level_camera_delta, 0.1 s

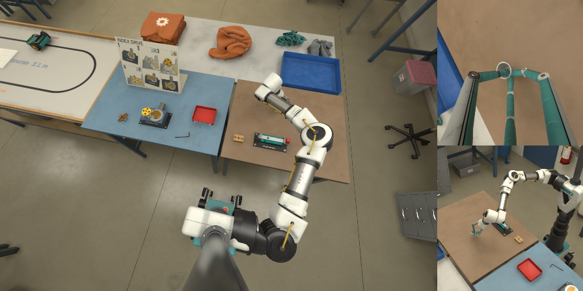R 400 877 606, 46 88 10, -86 47 -19, 0, tips 0 -7 199, 4 4 199, -5 4 199. Base. Camera 1783, 0 93 36, 100 0 0

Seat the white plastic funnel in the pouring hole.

R495472491500500500499t500512496i490491495m511492495 B500500500
